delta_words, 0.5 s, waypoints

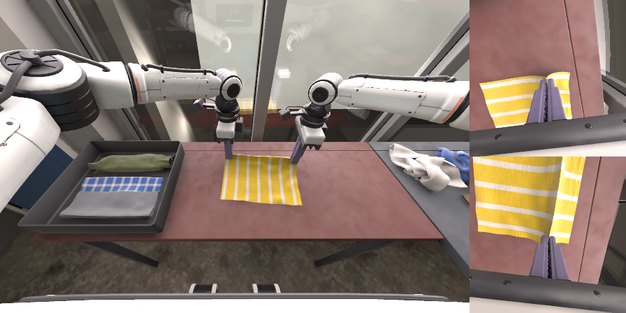R 217 434 366, 0 100 0, 9 0 100, 3. L -21 433 389, 0 100 0, 9 0 100, 2. Base. Head 0 49. Camera 1282, 0 75 66, 100 0 0

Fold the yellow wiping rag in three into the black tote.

R left 2 up 43 near 13 tipaway 0 close 3 L left 2 up 42 near 13 tipaway 0 close 2 B500500501
